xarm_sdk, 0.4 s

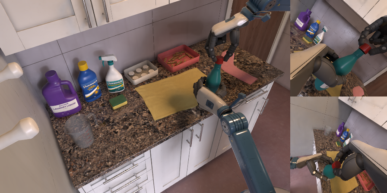R 603 155 1267, -12 13 -98, 66 75 2, 25, tips 21 41 176, 34 87 178, 9 88 178, -14 61 79, -31 59 72. L 605 168 1119, 62 -77 -18, -79 -61 -8, 62, tips 22 -24 177, 29 -107 178, 6 -108 178, -18 -107 172, -39 -106 155. Camera 31 828 1861, 64 -31 -70, -50 -86 -7
right.set_servo_cartesian([603.0, 155.0, 1266.9, 178.8, -10.3, 139.0])
right.set_gripper_position(159)
right.move_thumb(20.6, 41.0, 176.2)
right.move_index(33.6, 87.5, 177.6)
right.move_middle(8.7, 88.0, 177.6)
right.move_ring(-14.0, 61.3, 79.4)
right.move_little(-31.3, 59.4, 72.3)
left.set_servo_cartesian([605.3, 168.3, 1119.1, -156.1, -78.6, -75.5])
left.set_gripper_position(386)
left.move_thumb(21.6, -24.3, 176.6)
left.move_index(28.8, -107.2, 178.0)
left.move_middle(5.5, -107.8, 178.0)
left.move_ring(-17.9, -106.9, 172.3)
left.move_little(-39.4, -105.7, 155.2)

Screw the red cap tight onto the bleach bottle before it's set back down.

right.set_servo_cartesian([597.2, 157.8, 1263.6, 175.1, -1.4, 138.5])
right.set_gripper_position(68)
right.move_thumb(22.6, 66.1, 168.3)
right.move_index(31.2, 73.8, 172.9)
right.move_middle(8.2, 76.1, 173.0)
right.move_ring(-14.1, 61.7, 79.1)
right.move_little(-30.8, 59.3, 72.3)
left.set_servo_cartesian([605.5, 168.6, 1120.0, -155.8, -78.6, -75.8])
left.set_gripper_position(296)
left.move_thumb(24.3, -50.5, 172.3)
left.move_index(28.6, -93.2, 176.0)
left.move_middle(5.6, -100.1, 176.4)
left.move_ring(-17.6, -103.9, 171.8)
left.move_little(-39.3, -105.5, 155.2)
